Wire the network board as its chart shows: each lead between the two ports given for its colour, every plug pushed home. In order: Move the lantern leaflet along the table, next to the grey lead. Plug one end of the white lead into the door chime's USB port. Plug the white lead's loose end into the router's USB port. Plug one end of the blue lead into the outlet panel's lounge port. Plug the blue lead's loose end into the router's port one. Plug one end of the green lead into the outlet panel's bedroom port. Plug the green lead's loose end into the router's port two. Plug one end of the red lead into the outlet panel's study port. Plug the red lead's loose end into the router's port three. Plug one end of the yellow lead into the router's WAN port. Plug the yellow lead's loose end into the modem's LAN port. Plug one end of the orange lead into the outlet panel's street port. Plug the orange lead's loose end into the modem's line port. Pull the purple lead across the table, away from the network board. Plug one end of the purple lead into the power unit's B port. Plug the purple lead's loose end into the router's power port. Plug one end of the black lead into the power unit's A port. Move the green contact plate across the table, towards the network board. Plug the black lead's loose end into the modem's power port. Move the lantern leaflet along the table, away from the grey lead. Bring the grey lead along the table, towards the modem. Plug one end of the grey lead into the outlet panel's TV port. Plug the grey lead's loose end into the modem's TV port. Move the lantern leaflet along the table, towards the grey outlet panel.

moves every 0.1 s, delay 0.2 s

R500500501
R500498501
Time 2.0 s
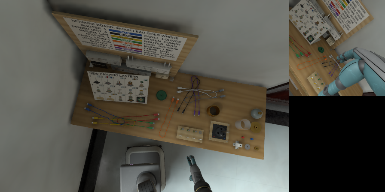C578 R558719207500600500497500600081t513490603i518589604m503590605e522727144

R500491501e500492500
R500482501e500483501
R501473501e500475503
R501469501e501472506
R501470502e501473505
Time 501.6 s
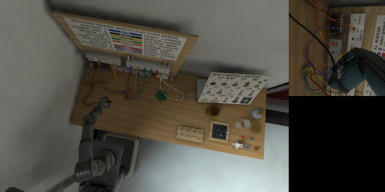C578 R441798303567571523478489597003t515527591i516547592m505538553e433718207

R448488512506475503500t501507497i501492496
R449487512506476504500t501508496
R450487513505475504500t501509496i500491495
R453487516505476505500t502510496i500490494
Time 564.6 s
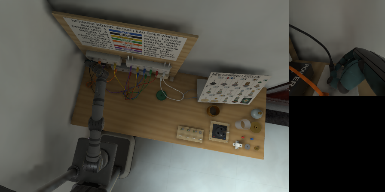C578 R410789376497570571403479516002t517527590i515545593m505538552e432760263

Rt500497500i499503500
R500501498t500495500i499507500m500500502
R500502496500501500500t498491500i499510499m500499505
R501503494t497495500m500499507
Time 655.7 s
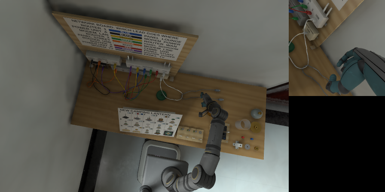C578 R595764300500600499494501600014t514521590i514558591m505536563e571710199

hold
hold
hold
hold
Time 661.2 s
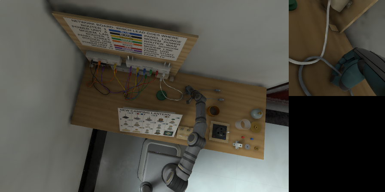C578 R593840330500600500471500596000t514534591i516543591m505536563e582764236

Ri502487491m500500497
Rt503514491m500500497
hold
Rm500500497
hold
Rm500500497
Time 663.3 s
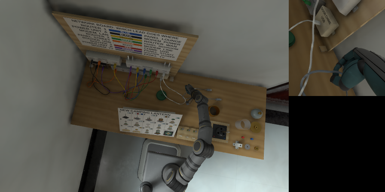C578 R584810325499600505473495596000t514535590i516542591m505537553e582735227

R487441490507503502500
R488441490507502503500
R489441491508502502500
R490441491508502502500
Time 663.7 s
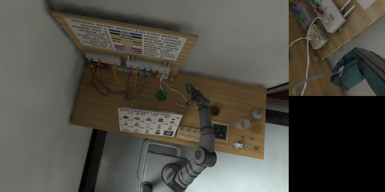C578 R580790322497599512476487596000t514535590i516542591m505537553e579722218

R490441491509503502500
R490441491509503503500
R492441491510503503500
R492441491510503503500
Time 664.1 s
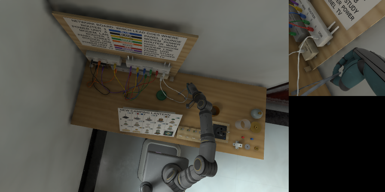C578 R576770319496597522479477595000t514535590i516542591m505537553e575713209

R492441491510503502500
R491441491510503502500
R491441491510503502500
R491442491510503502500
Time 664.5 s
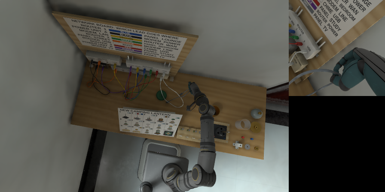C578 R573751317494594533484466593000t514535590i516542591m505537553e570707200

R491442491510503501500
R490442491510503501500
R490441491510503501500
R489441491511503502500
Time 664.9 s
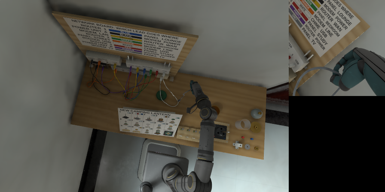C578 R570731314494589544488455589000t514535590i516542591m505537553e563703194

R489442490511503502500
R489442490512503501500
R489442490512503501500
R489442490512503501500
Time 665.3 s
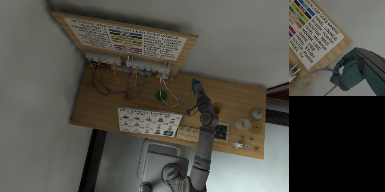C578 R566711311494583555491445583000t514535590i516542591m505537553e556702189

R488442490511503501500
R488443490511503501500
R488443491512503501500
R489443491512503501500
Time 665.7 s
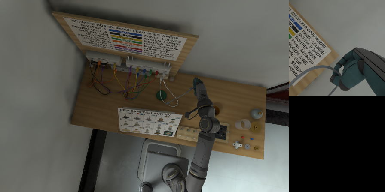C578 R562692308496575566495434575000t514535590i516542591m505537553e552701186

R490447492511503501500
R492456493509502501500
R494470495506501500500
R498484498504501500500
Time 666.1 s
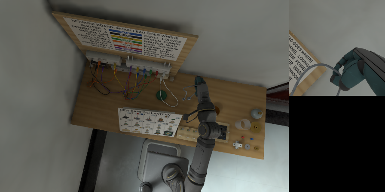C578 R558673305498566575498425566000t514535590i516542591m505537553e551701186

hold
hold
hold
hold
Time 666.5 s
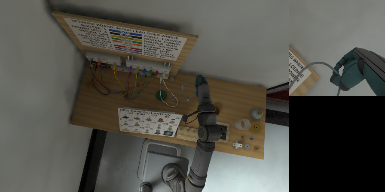C578 R557665304499562579499421562000t514535590i516542591m505537553e552701187

hold
hold
hold
R502500501
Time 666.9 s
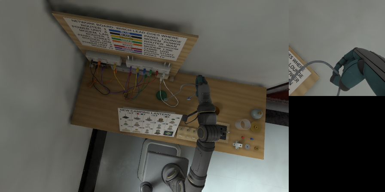C578 R557665304499561579499421561000t514535590i516542591m505537553e552701187

hold
hold
hold
hold
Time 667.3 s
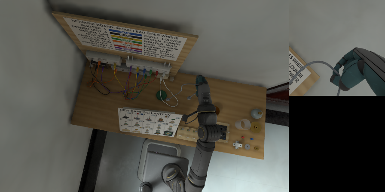C578 R557665304499561579499421561000t514535590i516542591m505537553e552701187

hold
hold
hold
hold
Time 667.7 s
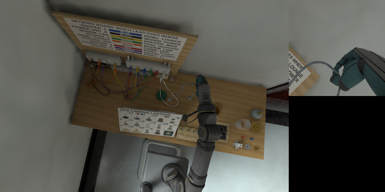C578 R557665304499561579499421561000t514535590i516542591m505537553e552701187

hold
hold
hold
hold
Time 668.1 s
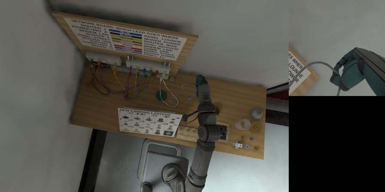C578 R557665304499561579499421561000t514535590i516542591m505537553e552701187

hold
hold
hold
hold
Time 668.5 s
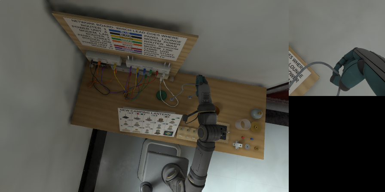C578 R557665304499561579499421561000t514535590i516542591m505537553e552701187

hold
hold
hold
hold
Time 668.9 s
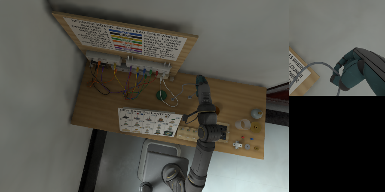C578 R557665304499561579499421561000t514535590i516542591m505537553e552701187

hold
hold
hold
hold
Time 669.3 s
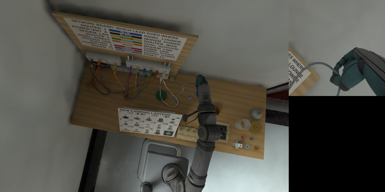C578 R557665304499561579499421561000t514535590i516542591m505537553e552701187

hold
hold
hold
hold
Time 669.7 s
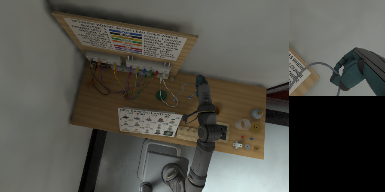C578 R557665304499561579499421561000t514535590i516542591m505537553e552701187

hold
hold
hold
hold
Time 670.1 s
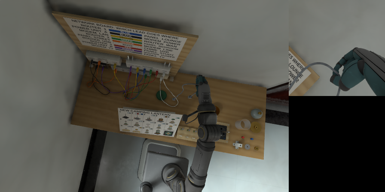C578 R557665304499561579499421561000t514535590i516542591m505537553e552701187

B500505500
B500512500
B500521500
B500529500
B499537500
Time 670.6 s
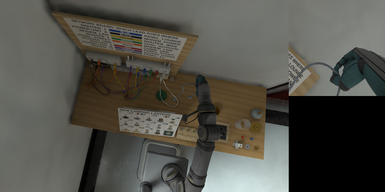C578 R556665304498561579499421561000t514535590i516542591m505537553e550701187

B499545501
B499552501
B500559501
B500564500
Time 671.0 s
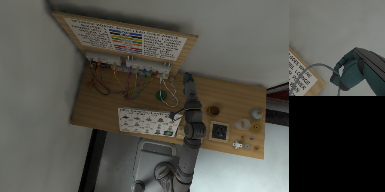C578 R542665307498561579499421561000t514535590i516542591m505537553e536701190

B499569500
B499572500
B499575501
B499577501
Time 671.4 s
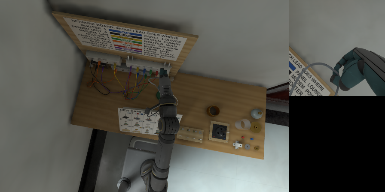C578 R517665312498561579499421561000t514535590i516542591m505537553e512701194

B499579501
B499578500
B499577501
B499575501
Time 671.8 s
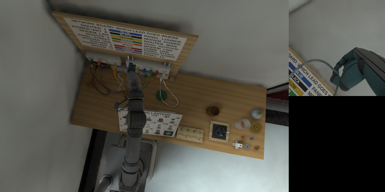C578 R487665317498561579499421561000t514535590i516542591m505537553e482701200

B500573501
B500569500
B499564500
B499558500
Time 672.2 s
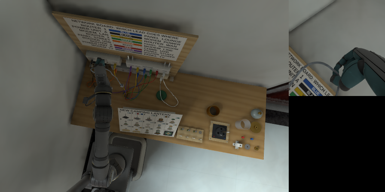C578 R457665322498561579498421561000t514535590i516542591m505537553e453701206

B499551501
B500544501
B500537500
B500529500
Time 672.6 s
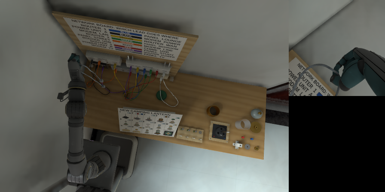C578 R433665327498561579498421561000t514535590i516542591m505537553e429701210

B499520500
B500511500
hold
hold
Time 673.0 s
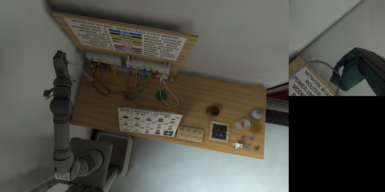C578 R421665329498561579498421561000t514535590i516542591m505537553e417701212

hold
hold
hold
hold
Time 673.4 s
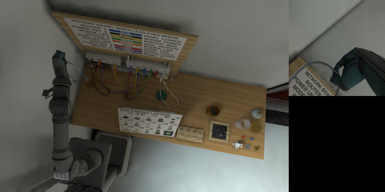C578 R421665329498561579498421561000t514535590i516542591m505537553e416701212

hold
hold
hold
hold
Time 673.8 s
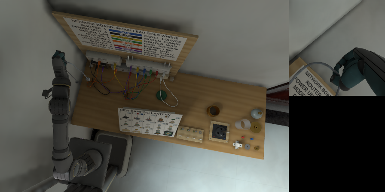C578 R420665329498561579498421561000t514535590i516542591m505537553e416701212

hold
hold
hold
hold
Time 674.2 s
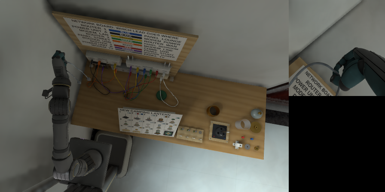C578 R421665329498561579498421561000t514535590i516542591m505537553e416701212

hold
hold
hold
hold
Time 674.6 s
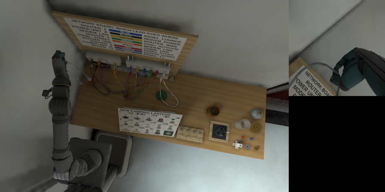C578 R421665329498561579498421561000t514535590i516542591m505537553e416701212

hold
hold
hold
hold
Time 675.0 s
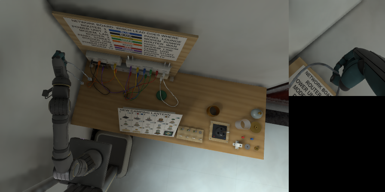C578 R421665329498561579498421561000t514535590i516542591m505537553e416701212

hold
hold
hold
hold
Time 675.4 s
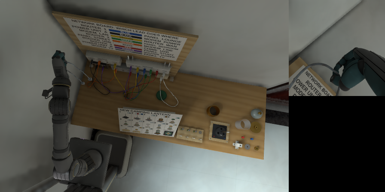C578 R421665329498561579498421561000t514535590i516542591m505537553e416701212

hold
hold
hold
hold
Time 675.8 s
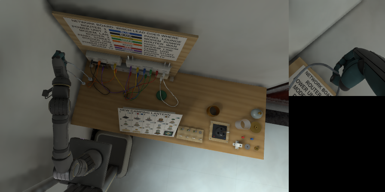C578 R421665329498561579498421561000t514535590i516542591m505537553e416701212

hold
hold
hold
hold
